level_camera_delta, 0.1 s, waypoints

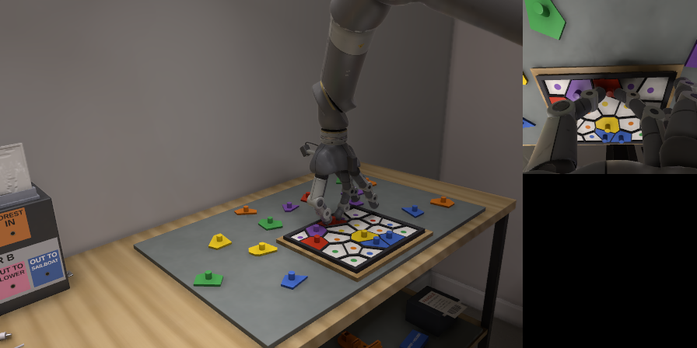R 152 435 966, 0 100 0, 81 0 59, 14, tips 0 -19 176, 30 111 168, 0 17 179, -30 111 167. Base. Camera 487, -1 32 95, 100 4 0

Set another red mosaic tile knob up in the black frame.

R500496501500499500509t500494500i500509494m500503500r500508494 B500500500
